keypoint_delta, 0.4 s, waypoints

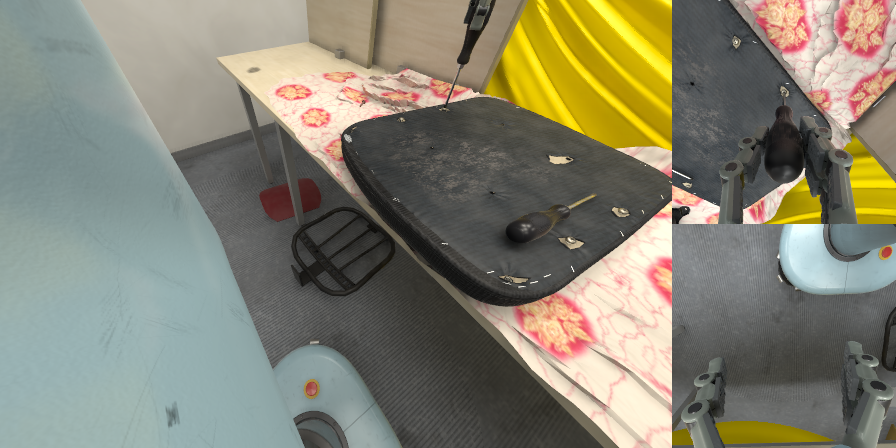R 252 360 -198, 0 100 0, -55 0 83, 104. L 278 96 589, 2 100 2, 36 -3 93, 32. Camera 1078, 0 78 62, 100 0 0

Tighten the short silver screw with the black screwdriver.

R500500500 L501502500506501487492501514
